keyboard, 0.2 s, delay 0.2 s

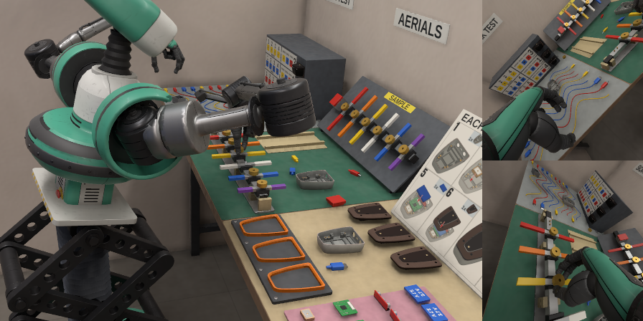R 18 594 1358, 1 100 0, 23 0 97, 17, tips 15 30 124, 24 62 125, 7 61 125, -10 43 56, -22 42 51. L -237 497 1784, 0 100 1, -100 0 -5, 50, tips 15 -14 125, 24 -79 125, 7 -80 125, -10 -40 66, -21 -39 59. Base. Camera 670, 1 42 91, 100 -4 0

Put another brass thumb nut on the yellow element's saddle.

R> f1 e16 j1 x15 L> x1
